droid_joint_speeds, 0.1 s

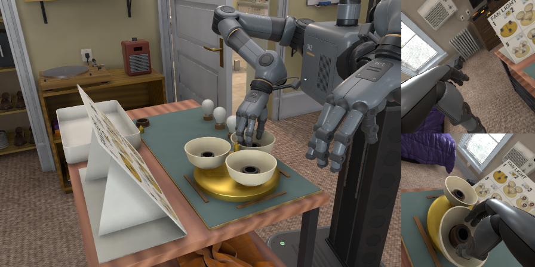R joints 98 37 -95 133 43 -60 90, 377 149 95, 4 3 -100, 71 70 5, 52, tips 17 12 123, 27 81 125, 6 81 125, -13 40 66. L joints -23 67 64 121 75 -101 21, 352 571 277, 0 0 -100, -94 -35 1, 96, tips 17 13 122, 29 -106 123, 6 -107 125, -18 -107 121. Torso joints 575. Camera 630 1012 518, -11 -90 -41, -99 13 -3

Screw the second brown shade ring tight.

[0.37, 0.21, -0.28, -0.22, 0.88, 1.44, -1.81, 0.46, 0.000, 0.000, 0.000, 0.000, 0.000, 0.000, 0.000, 0.000, 0.000, 0.000, 0.000, 0.000, 0.00, -0.01, 0.00, -0.01, 0.00, 0.01, -0.02, 0.00, 0.000, 0.000, 0.000, 0.000, 0.000, 0.000, 0.000, 0.000, 0.000, 0.000, 0.000, 0.000, 0.002]
